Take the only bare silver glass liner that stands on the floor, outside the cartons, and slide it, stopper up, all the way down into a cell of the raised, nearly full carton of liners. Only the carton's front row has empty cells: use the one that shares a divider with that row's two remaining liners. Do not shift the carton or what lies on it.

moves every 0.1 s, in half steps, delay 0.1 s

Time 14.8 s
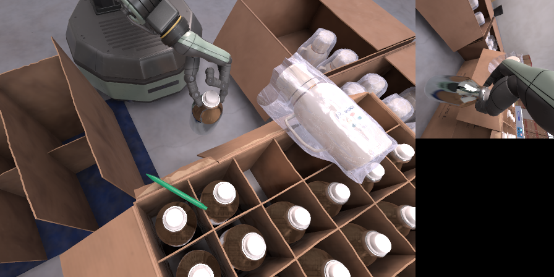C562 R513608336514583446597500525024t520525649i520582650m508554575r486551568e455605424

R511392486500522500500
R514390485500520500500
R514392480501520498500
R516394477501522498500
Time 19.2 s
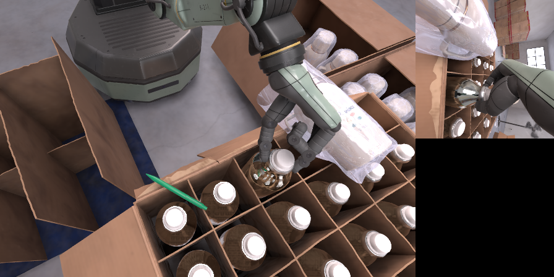C562 R543592286480578441594499467024t520525648i521582650m508554575r486552568e483582392

R499570502
R499556502
R500538500
R500516500
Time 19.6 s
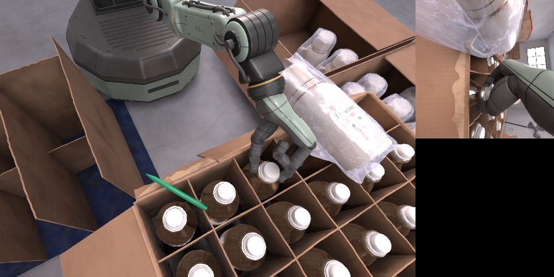C562 R542608286480578440594499467024t520525648i521582650m508554575r486552568e480586397

hold
hold
R500498500
hold
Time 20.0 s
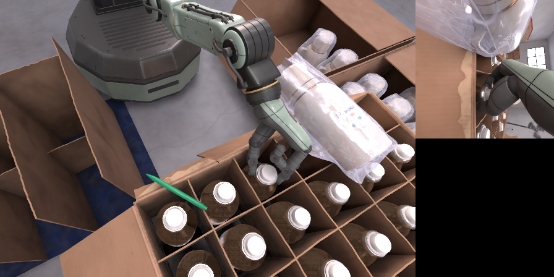C562 R542610286481578440594498467024t520525648i521582650m508554575r486552568e480587397

R502502501
R502506501t502522495
R500508500
R500508500
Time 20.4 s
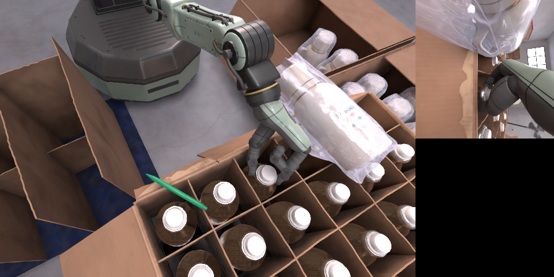C562 R543611286481578440594498467024t520525648i521582650m508554575r486552568e480587397

R499510502
R499512502
R499516502
R500500500
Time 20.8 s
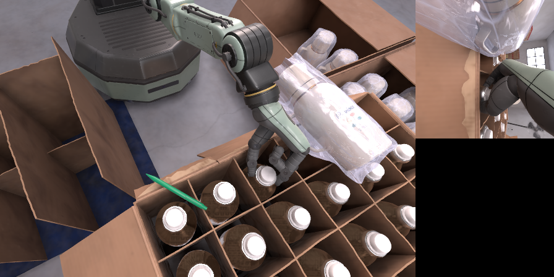C562 R543612286481577440594498467024t519525648i520582650m508554575r486552568e480587398

R499498502
hold
hold
hold
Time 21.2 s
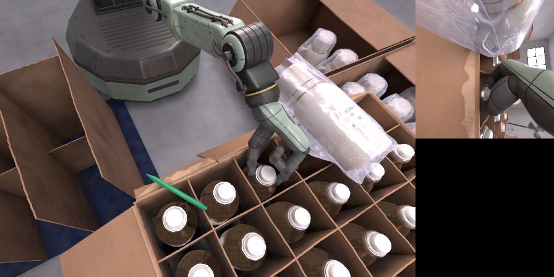C562 R543612286481578440594498467024t520525648i520582650m508554575r486552568e480587398

hold
R498502499t501517497i502482495
Rt501506499i501494499
R499502497t500499500i500501500
R499500497
R499498497t500499500
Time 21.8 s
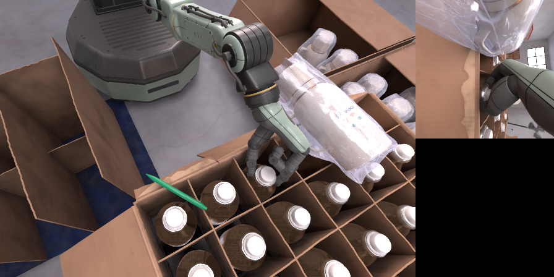C562 R542612286481578440594498467027t520524649i520584650m508554575r486552568e480587397

R499494497t500499500i500501500
R499484497500498500500t500497500i500502500
R498470499t500497500i500503500
R500452500500500500500t500498500i500503500m500499503r500499502
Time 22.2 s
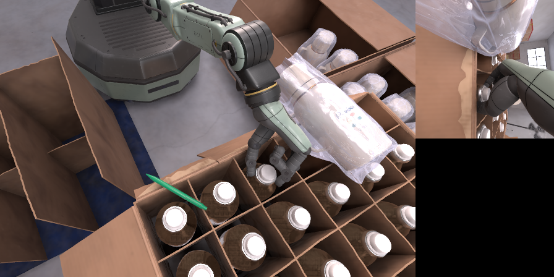C562 R542610286481578440595498468029t520522649i520586650m508554575r486552568e480586397

R499436502t500501500i500503500m500498508r500497507
R493424512502498501500t500503500m500498509r500497508
R483418525504496500500m500499509r500498508
R472422539506496501500m500500506r500499505
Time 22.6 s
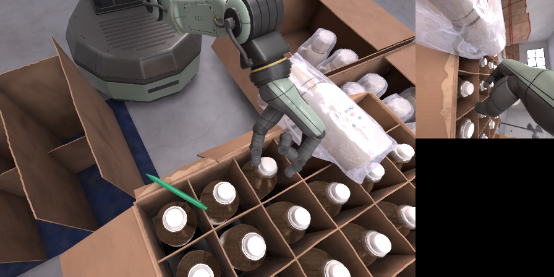C562 R541595288482578440595499469029t520522649i520589650m508552584r486549575e481584394

R464434549506496501500m500500504r500500504
R468450546504496500500m500500503
R473460538504498500500
R480472525
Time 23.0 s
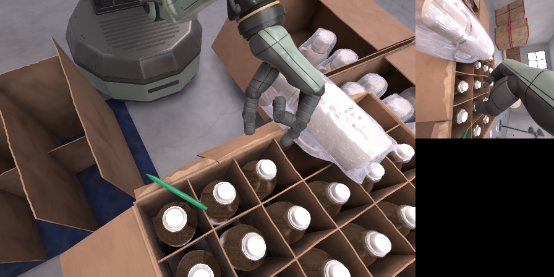C562 R535583296484580442596499472029t520523649i520589650m508552589r486549579e479585394

R487484518503500502500
R495494509
R499498502
hold
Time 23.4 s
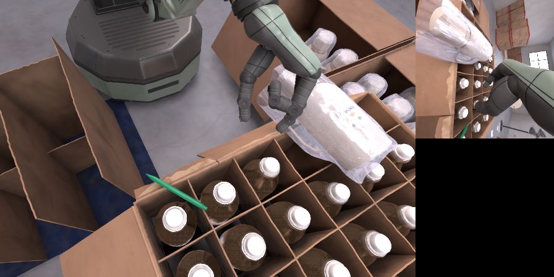C562 R532578301483581443596500473029t520523649i520589650m508552590r486549580e479585394

hold
hold
hold
hold
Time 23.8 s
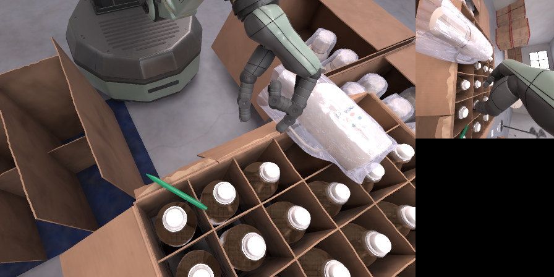C562 R532579301483581443596501472029t520523649i520589650m508552590r486549580e479585394

hold
hold
hold
hold
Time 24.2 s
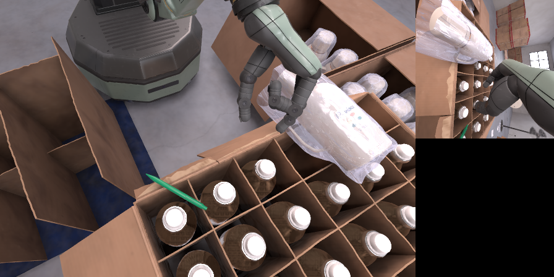C562 R532579301483581443596501472029t520523649i520589650m508552590r486549580e479585394

hold
hold
hold
hold
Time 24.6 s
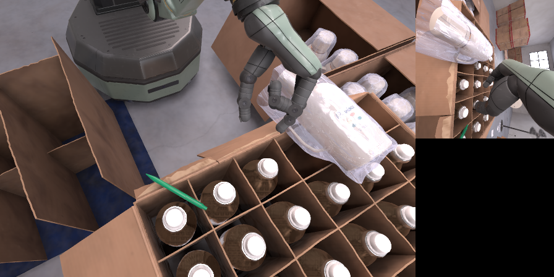C562 R532579301483581443596501472029t520523649i520589650m508552590r486549580e479585394

hold
hold
hold
hold
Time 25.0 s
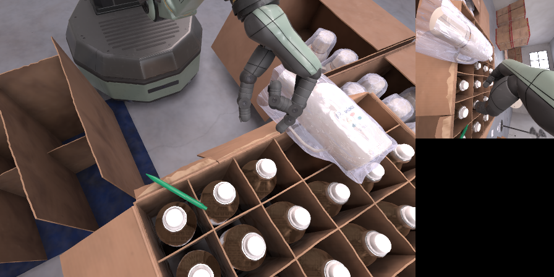C562 R532579301483581443596501472029t520523649i520589650m508552590r486549580e479585394

hold
hold
hold
hold
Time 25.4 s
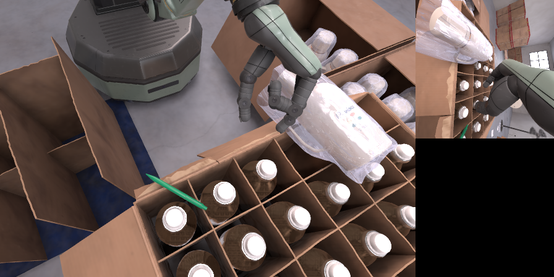C562 R532579301483581443596501472029t520523649i520589650m508552590r486549580e479585394

done
